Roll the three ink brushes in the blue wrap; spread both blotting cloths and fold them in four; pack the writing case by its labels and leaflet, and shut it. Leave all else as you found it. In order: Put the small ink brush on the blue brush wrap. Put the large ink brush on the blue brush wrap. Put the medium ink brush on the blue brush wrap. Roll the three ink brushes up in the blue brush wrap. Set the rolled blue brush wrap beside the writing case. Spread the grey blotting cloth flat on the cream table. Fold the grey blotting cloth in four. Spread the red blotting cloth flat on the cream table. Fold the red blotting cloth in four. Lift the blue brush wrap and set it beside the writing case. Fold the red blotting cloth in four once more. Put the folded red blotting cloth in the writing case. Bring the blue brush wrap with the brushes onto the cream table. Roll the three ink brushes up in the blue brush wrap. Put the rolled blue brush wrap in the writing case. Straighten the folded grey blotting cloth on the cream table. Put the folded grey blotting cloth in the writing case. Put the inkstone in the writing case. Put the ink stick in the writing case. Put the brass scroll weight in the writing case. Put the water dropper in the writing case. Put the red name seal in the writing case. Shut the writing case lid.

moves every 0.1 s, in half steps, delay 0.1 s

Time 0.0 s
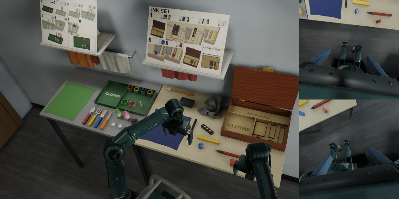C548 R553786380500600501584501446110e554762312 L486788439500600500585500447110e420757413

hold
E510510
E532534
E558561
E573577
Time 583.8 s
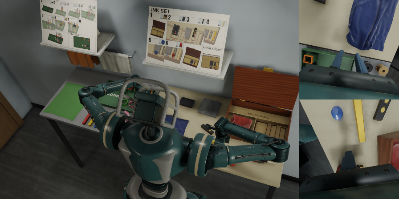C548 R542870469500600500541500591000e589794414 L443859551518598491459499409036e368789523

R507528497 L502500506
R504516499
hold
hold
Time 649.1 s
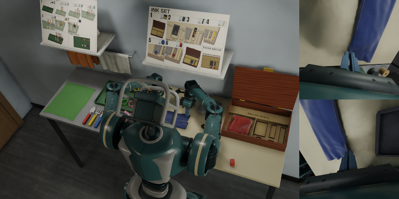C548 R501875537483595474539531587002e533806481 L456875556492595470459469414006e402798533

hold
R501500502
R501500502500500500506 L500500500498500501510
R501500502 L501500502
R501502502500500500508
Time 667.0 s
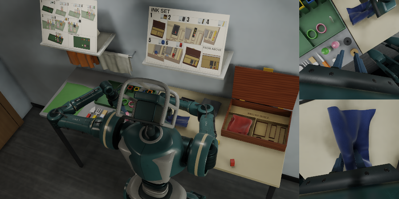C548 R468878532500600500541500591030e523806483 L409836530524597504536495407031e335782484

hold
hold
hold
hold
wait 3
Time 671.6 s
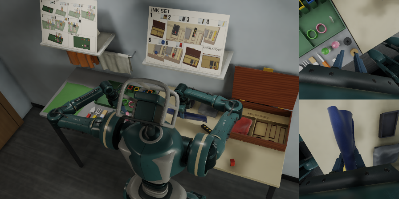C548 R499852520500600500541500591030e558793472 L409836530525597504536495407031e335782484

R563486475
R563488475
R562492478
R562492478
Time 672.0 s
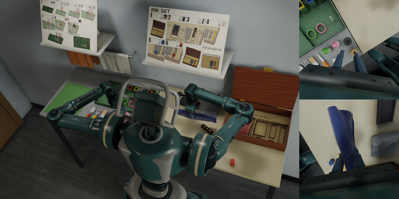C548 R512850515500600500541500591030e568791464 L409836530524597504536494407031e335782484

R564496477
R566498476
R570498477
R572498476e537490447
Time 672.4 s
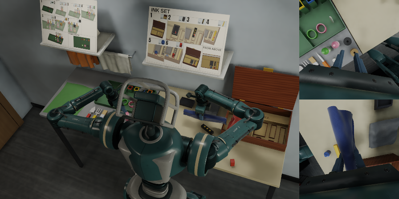C548 R526849510500600500541500591030e576790454 L409836530524597504536494407031e335782484

R574498475501500497500e535490446
R575498477e532490445
R577498478502500499500
R577498478
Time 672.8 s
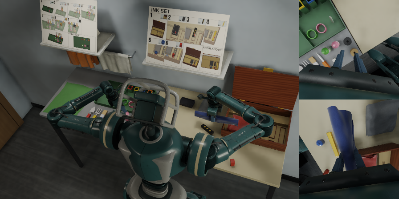C548 R542849505500600501541499591030e583788442 L409836530525597504536495407031e335782484

R575500477502500499500
R574498480
R571498483501500497500
R568498486
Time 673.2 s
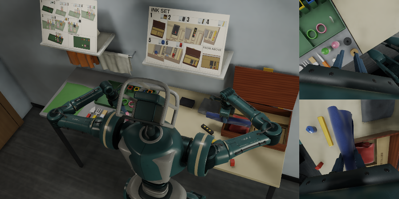C548 R557848501501600502541498591030e587788431 L409836530524597504536495407031e335782484

R562500489502500499500
R557500491502500499500
R554500494
R551502497504500499500
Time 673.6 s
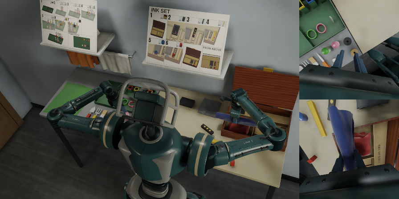C548 R569848499501600503541497591030e589788425 L409836530524597504536495407031e335782484

R552504501e503494486
R553504503503500497500e503494486
R552504506e502494493
R548506507504500499500e500502496
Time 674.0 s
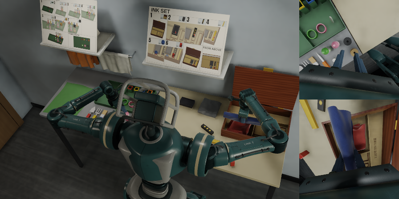C548 R580849499503600505541494591030e589787422 L409836530524597504536495407031e335783484

R547508510e500500500
R545508510504500499500e500502504
R539506511
R533504508
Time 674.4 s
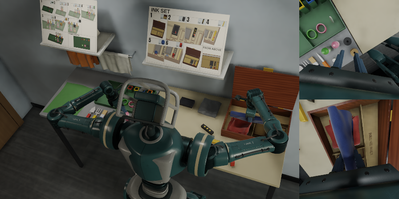C548 R589851501503600507541492591030e589787422 L409836530524597504536495407031e335783484

R526504507502502499500
R519504505
R510502503501500497500
hold
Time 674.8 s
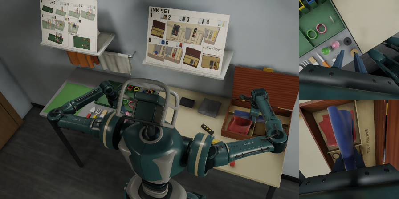C548 R594852503504600508541491591030e589788423 L410836530524597504536495407031e335783484

hold
hold
hold
R501500502
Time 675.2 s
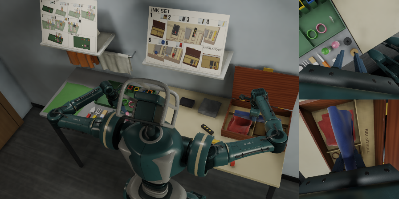C548 R594852502504600508541491591030e589788423 L409836530524597504536495407031e335783484

R503508507
R508516516502500499500
R511522522504500499500
R515524526
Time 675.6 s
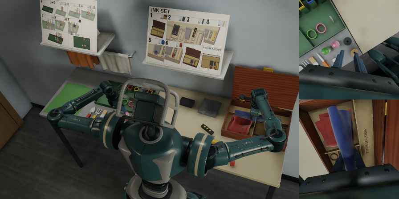C548 R595855505505599509541490591030e588789426 L409836530524597504536495407031e335783484

R514526529504500499500
R515526526504500499500
R514524525504500499500
R514520525
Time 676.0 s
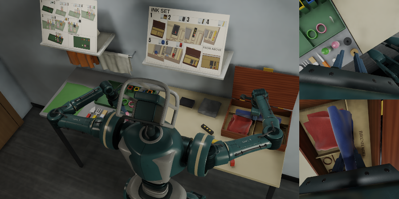C548 R598860511505599511541488590030e587792431 L409836530524597504536495407031e335783484

R511518523502500499500
R511518522
R511518522502500499500
R509516522
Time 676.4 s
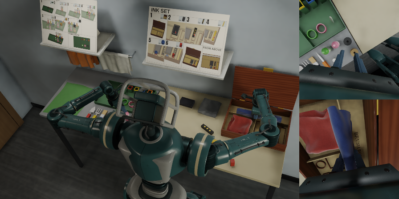C548 R600864516505599512541487590030e585794436 L409836530524597504536495407031e335783484

R509514522502500499500
R509512522504500499500
R511512523
R511510522
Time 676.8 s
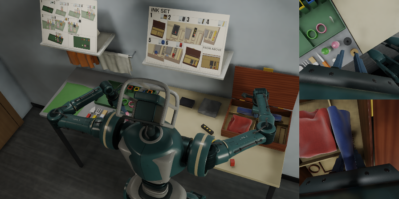C548 R602867520506599514541485590030e583796441 L409836530524597504536495407031e335783484

R508510520
R508512516501500497500
R505514513
R504514509
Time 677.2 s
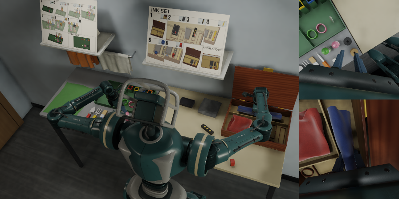C548 R604870524507599514541484590030e580798445 L409836530524597504536495407031e335783484

R502514506
R503514503
R501514502
R501512502
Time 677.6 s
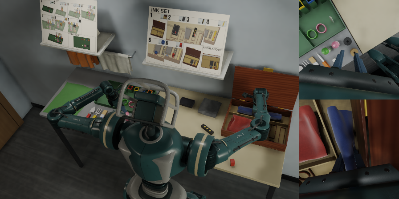C548 R604873525507599514541484590030e579799447 L409836530524597504536495407031e335783484

R500512500
R500510500
hold
hold
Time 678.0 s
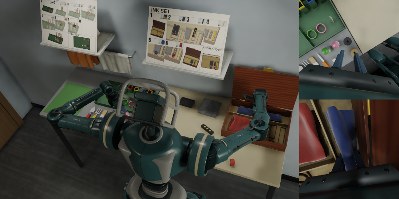C548 R604875525507599514541484590030e578800448 L409836530524597504536495407031e335783484

hold
R500500500500500500490
R500502500500500500495
hold
R500500500500500500506
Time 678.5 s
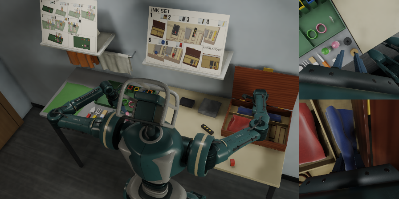C548 R604875525507599514540484590029e578801448 L409836530524597504536495407031e335783484

hold
R500500500500500500506
hold
R499500498
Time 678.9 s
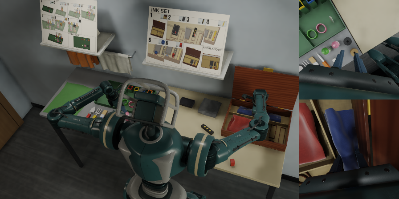C548 R604875525507599514540484590041e578801448 L409836530524597504536495407031e335783484

R499494498
R499486498
R499478498
R499472496e509480490
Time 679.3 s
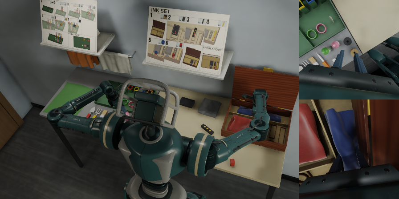C548 R604873524507599514540484590041e579799447 L409836530524597504536495407031e335783484

R495462493e514474486
R493456492
R492458490
R493464492
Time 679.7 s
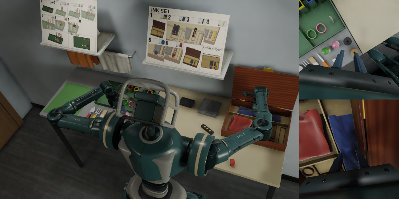C548 R603865523507599514541484590041e582794443 L409836530524597504536495407031e335783484

R496478495
hold
hold
hold
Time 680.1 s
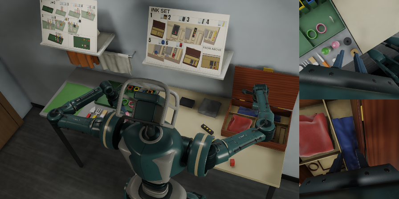C548 R603861522507599514541484590041e583793442 L409836530524597504536495407031e335783484

R484494498498500501500
R466488496
R453482495497502503500
R446482493497502503497
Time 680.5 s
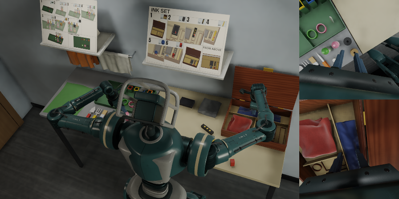C548 R597859522506599513541486590041e583792441 L409836530524597504536495407031e335783484

R442482495496502501500
R441488497496502501500
R436494501
R433498505499502503500e496494512
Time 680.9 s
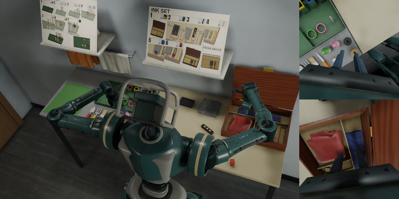C548 R584857521505599511543488590038e584791440 L409836530524597504536495407031e335783484

R430502508498504501500
R427502511498504501500
R422502515498504501500
R424502515499504503500
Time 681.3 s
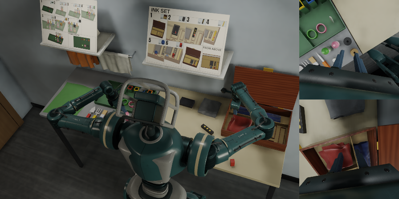C548 R569857523505599510545489588038e582791445 L409836530524597504536495407031e335782484

R423502517499504503500
R427504518500504500497
R426508520500504500497e477498539
R429512521e473502541
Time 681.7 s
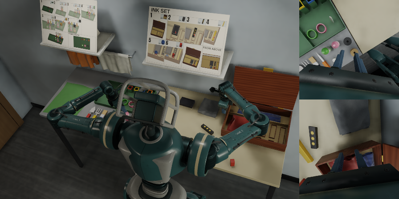C548 R554858527505599510548489587035e577792452 L409836530524597504536495407031e335783484

R428516524503504501500
R430520525
R438526522502502499500
R448526520502502499500
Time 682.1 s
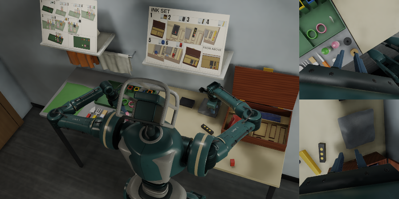C548 R539862532505599511550488586035e571795460 L409836530524597504536495407031e335782484

R459528516
R467530515
R477530511
R482526509
